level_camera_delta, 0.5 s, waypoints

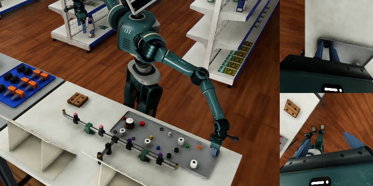R -381 901 1747, 0 100 0, -44 0 90, 110. L 433 1268 1000, 1 100 -1, -52 0 -86, 20. Base. Camera 2127, 1 65 76, 100 -1 0

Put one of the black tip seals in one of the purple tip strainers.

L489477496500500500496 B500500500
